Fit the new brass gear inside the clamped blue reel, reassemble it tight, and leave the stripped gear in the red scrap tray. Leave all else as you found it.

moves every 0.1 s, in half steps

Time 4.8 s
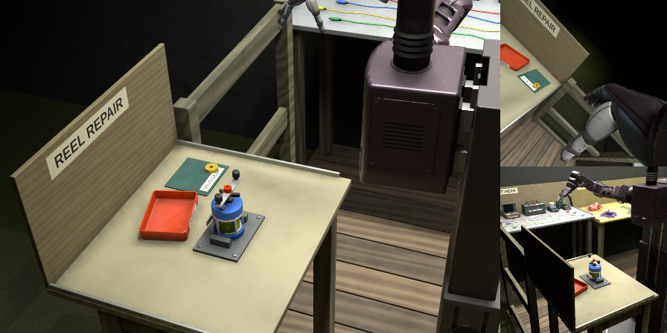C537 R524683634500600500405500531081t513490603i518589604m503590605r489590602l476588586e605669620

R498500498
hold
Ri501500500r500491501l500498501
Rm501500500r500464495l502480506
Ri502500500m502500500r502446473l505455497
Rr502457456l506449473
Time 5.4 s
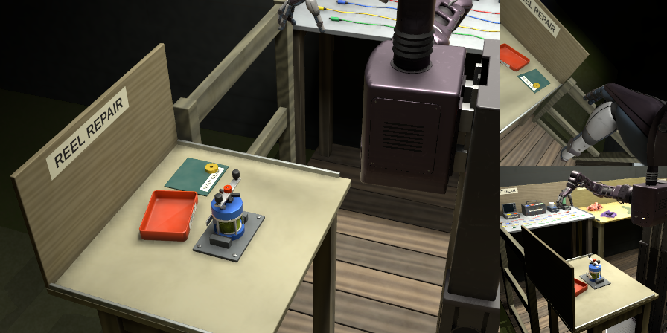C537 R523683634500600500405500531081t513490603i519589604m504590605r489553596l478565591e605669620

Rl503468461
Rl502489471
Rl501499488
Rr500500496l501500495
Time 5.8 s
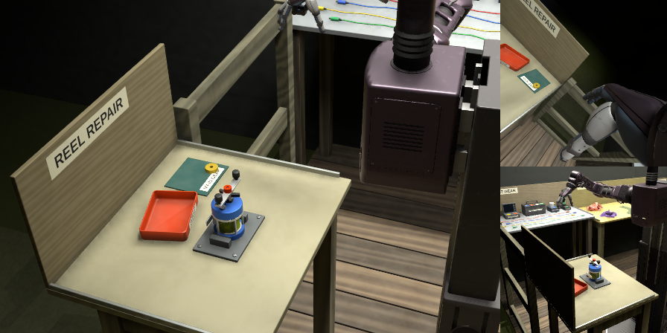C537 R523683634500600500405500531081t513489603i520589604m505590605r491533559l482532554e605669620

Rr500500498l500500498 B495501494
Rr500500498l500500498 B483504481
Rr500500499l500500499 B472507469
B469507466
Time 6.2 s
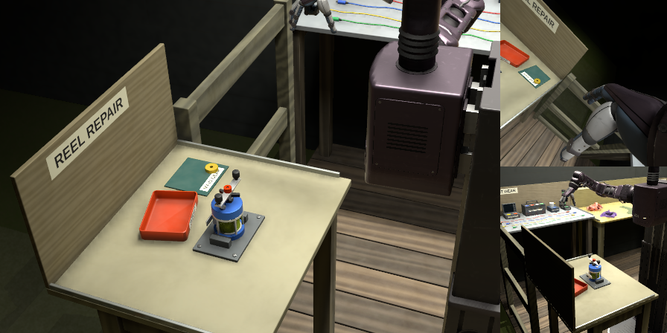C537 R534684634501600500406501535081t513489603i520589604m505590605r491533557l482532551e616669614

R509494491 B476505474
Rl500501499
Rr500501499
hold
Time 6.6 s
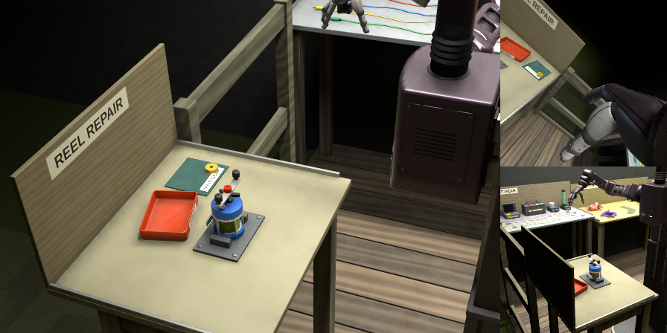C537 R548683631500600500408500540081t513489603i520589604m505590605r491533556l482533550e626669609

hold
hold
hold
hold
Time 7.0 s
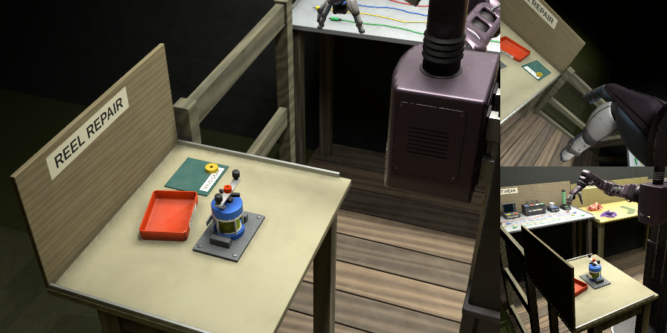C537 R547683631500600500408500540081t513489603i520589604m505590605r491534555l482533550e626669609

hold
hold
hold
R500502498498502500500
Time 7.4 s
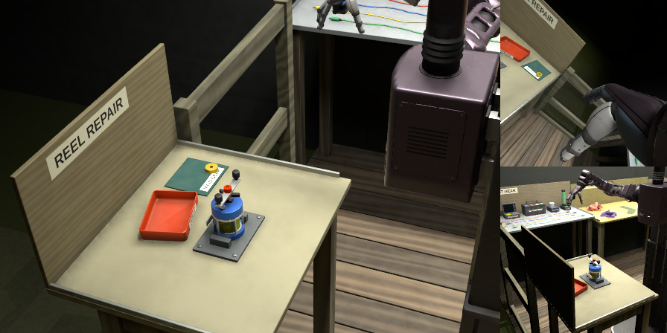C537 R546683632500600500408500540081t513489603i520589604m505590605r491534555l482533550e626669609

R500506498496504500500
R500512498494506503500
R500516498494506503500e504518496
R500520498492508503500e502524496
